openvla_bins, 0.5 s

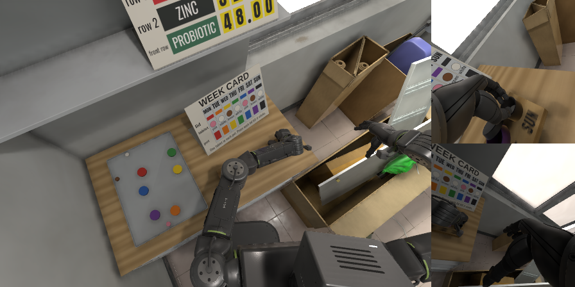R 490 -7 682, 3 39 92, -6 -92 39, 81, tips 13 -10 103, 18 89 104, 3 90 105, -11 90 102, -24 88 86. L 334 -14 1030, 2 38 92, 0 92 -38, 13, tips 13 -29 103, 19 -54 104, 5 -55 104, -8 -34 56, -18 -33 50. Base. Camera 1009, -3 -39 -92

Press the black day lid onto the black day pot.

128 128 128 128 128 128 255 128 128 128 128 128 128 128 128 128 128 128 128 128 128 128 128 118 105 128 128 128 214 128 135 128 128 119 127 128 119 126 128 128 128 128 128 128 128 128 128
